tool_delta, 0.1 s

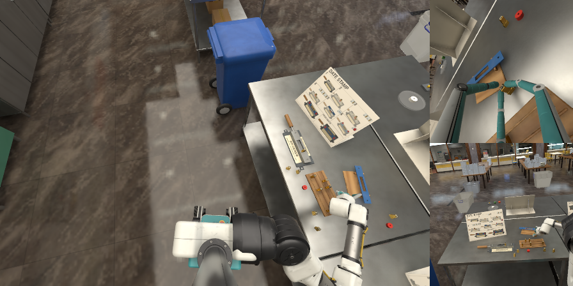R 761 1101 178, 69 67 28, -62 74 -26, 16, tips 0 -13 198, 13 7 199, -13 7 199. Base. Camera 1996, -1 91 42, 100 1 0

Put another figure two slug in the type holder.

R500503503499500500497t500499500i498499499m502500499
